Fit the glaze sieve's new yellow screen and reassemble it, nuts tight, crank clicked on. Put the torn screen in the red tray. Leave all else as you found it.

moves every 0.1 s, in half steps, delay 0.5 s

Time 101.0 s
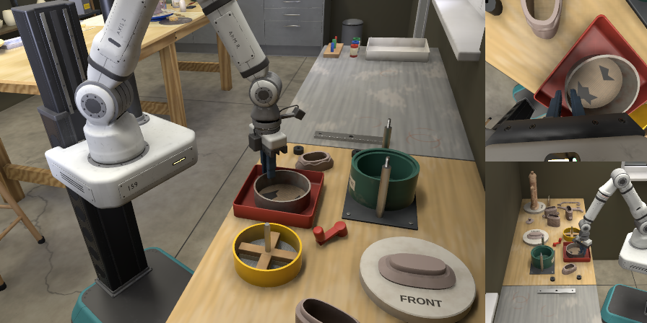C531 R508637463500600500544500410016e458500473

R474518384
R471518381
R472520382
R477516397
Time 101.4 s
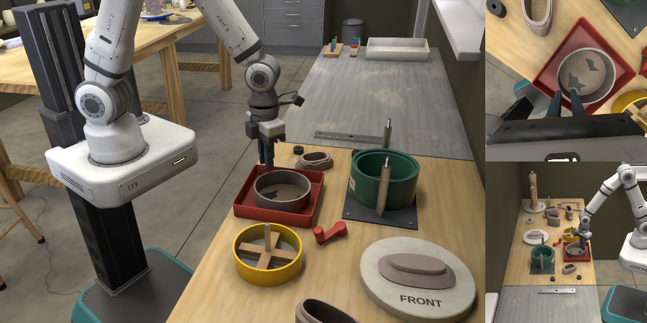C531 R506628455500600500544500410021e450496471

R480514415
R486510443
R491506463
R495502483
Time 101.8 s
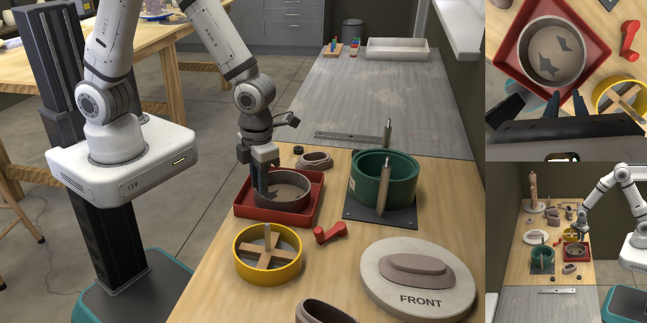C531 R501631432501600500544500410024e450499460

hold
hold
hold
hold
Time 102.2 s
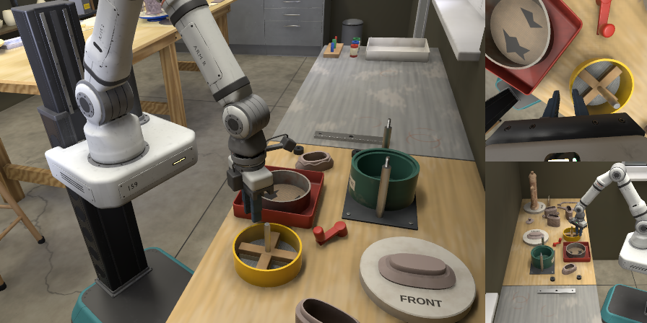C531 R497634414501600500544500410024e451502450

hold
hold
hold
hold
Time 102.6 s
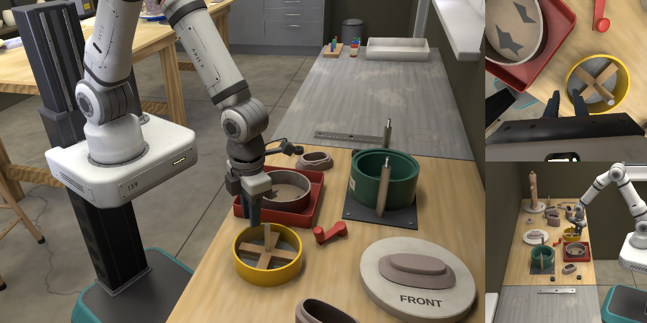C531 R496634412500600500544500410024e451502448

R503500500
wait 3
R497510500
R497520500
R497530500
R500536500500498500500
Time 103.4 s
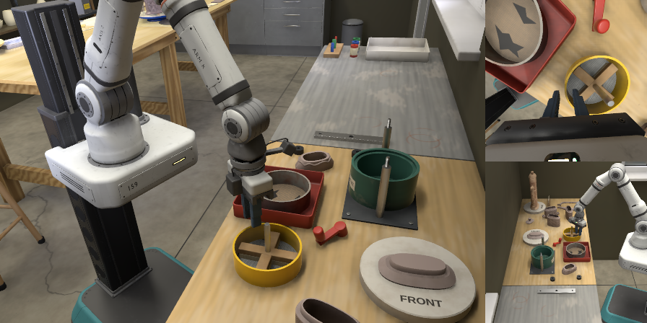C531 R496634412500600500544500410024e451503448

R499532501
R500522500500500500476
hold
hold
hold
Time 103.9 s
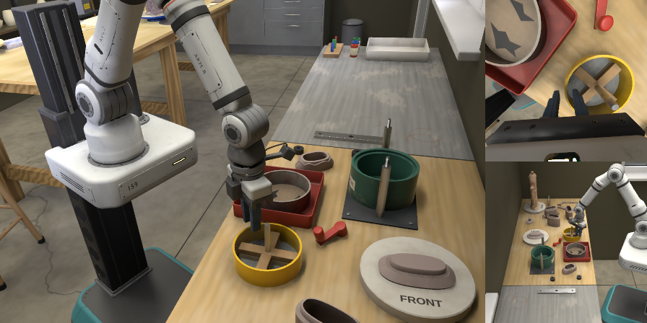C531 R496638412500600500544500410024e452504447

hold
hold
hold
hold
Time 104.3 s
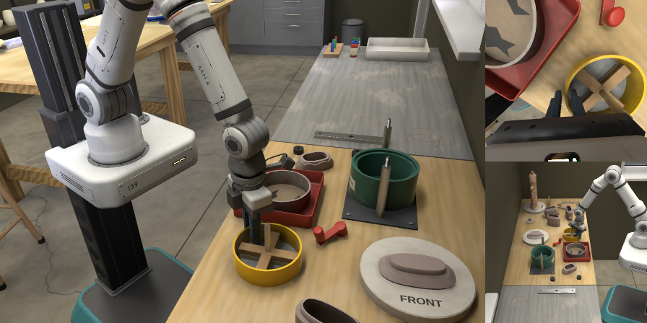C531 R496643412500600500544500410013e455507445

R500488500
R500472500
R500444500
R503418503
R515396511
R529388523
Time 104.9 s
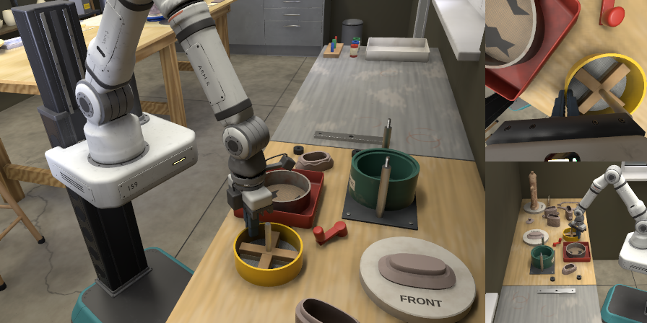C531 R496643412500600500544500410003e455507445

R550396538
R570410550
R587430561
R597446569
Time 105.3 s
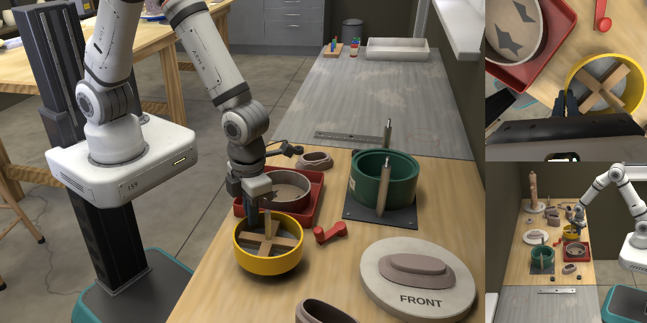C531 R496633412500600500544500410003e450502449

R601458573
R601462573
R601462573
R601462573
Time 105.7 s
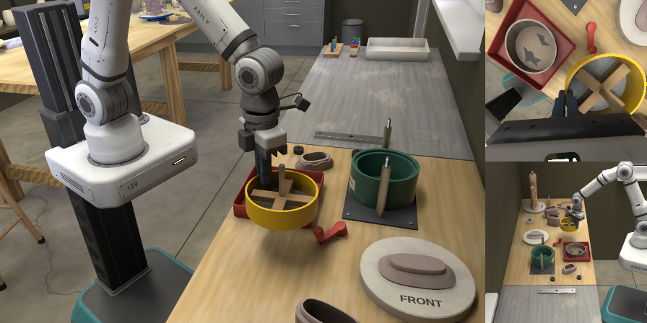C531 R506611420500600500544500410003e444496460

R602462575
R602462575
R601468573
R598478570
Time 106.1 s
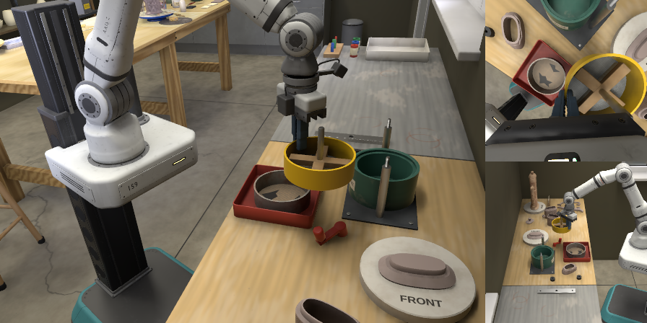C531 R527602434500600500544500410003e451498465

R586504563
R571532552
R551566535
R533590522
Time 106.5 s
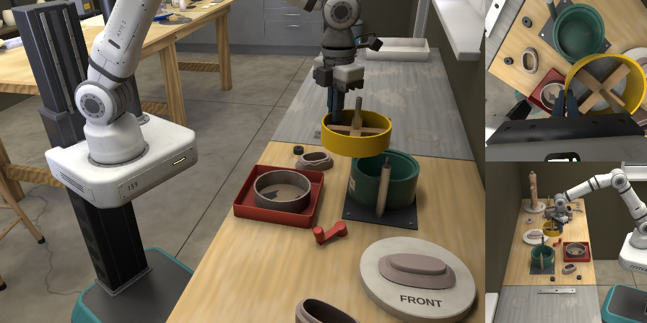C531 R548594450500600500544500410003e463503470

R515596508
R503588503
R499562501
R497538500
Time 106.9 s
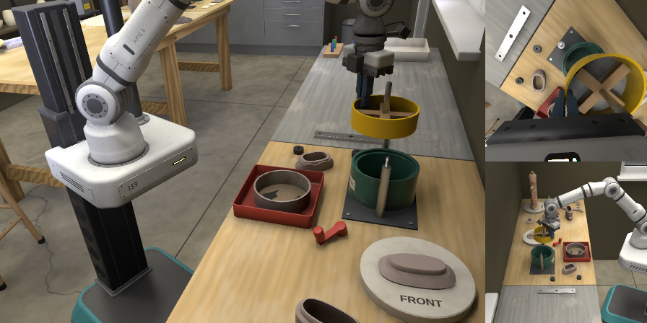C531 R566594463499600500544500410003e476514475

R499516499
hold
hold
hold
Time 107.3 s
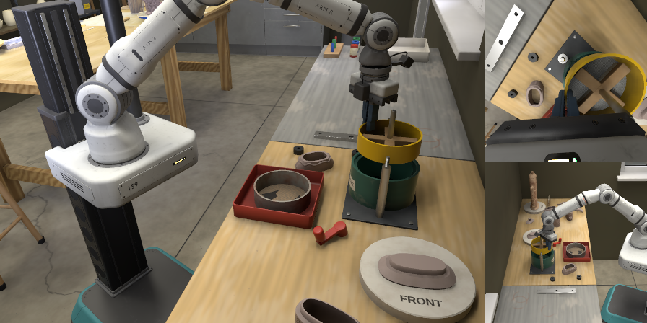C531 R571613466500600500544500410003e484522475

hold
hold
hold
hold
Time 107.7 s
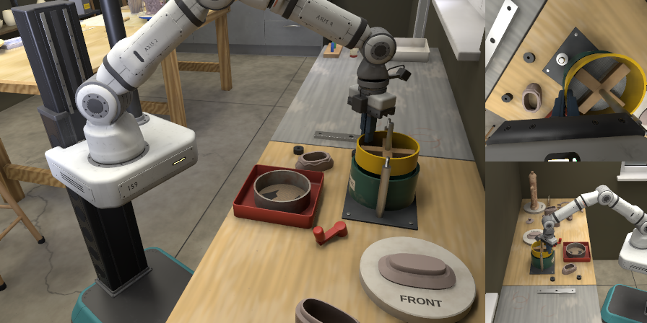C531 R570619466500600500544500410003e485523475

R500502497
R499506496
R499508496
R499508499
R500510500
R500510500
R500510500
R500506500
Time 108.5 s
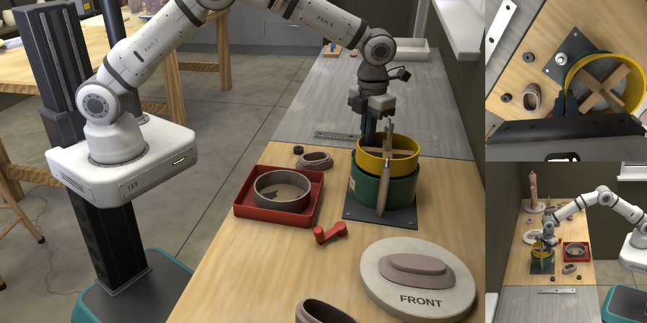C531 R570620466500600500544500410003e485524475

hold
hold
R500498500
hold
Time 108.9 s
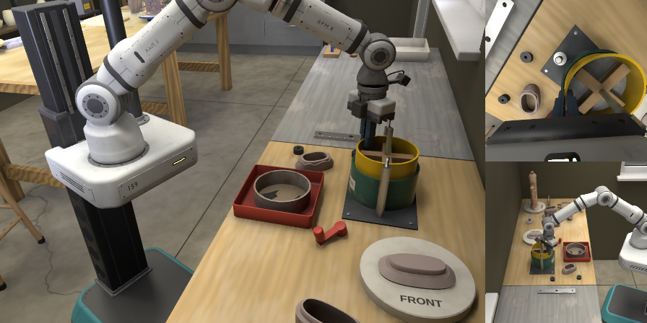C531 R570622465500600500544500410003e486524475

hold
hold
R500500500500500500517
hold
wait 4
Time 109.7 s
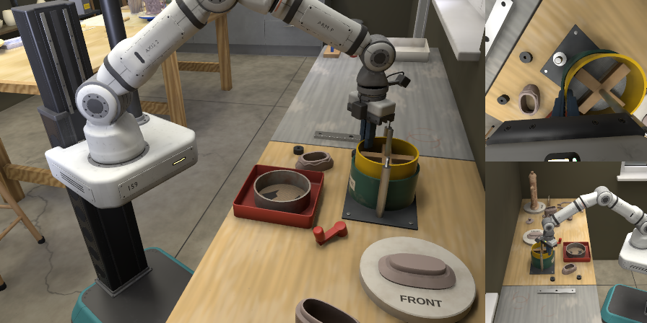C531 R570623465500600500544500410003e486525475

R500496500
R499486501
R500468503
R500444506
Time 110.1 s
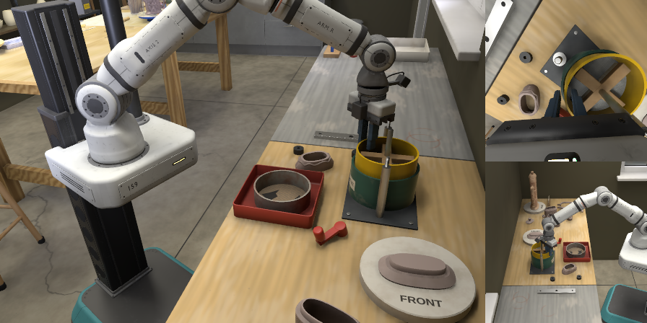C531 R570623465500600500544500410020e486525475

R501434513500504500500
R503444527500512500500
R506468546500518500525
R506504567500526500500
R510536585500532500500
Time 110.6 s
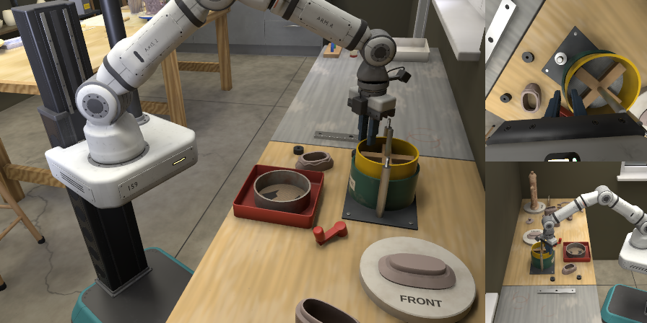C531 R570618466500600500544500410020e485524475

R512560600500538500500
R514570608500540500500
R512572613500542500500
R511572611500542500500
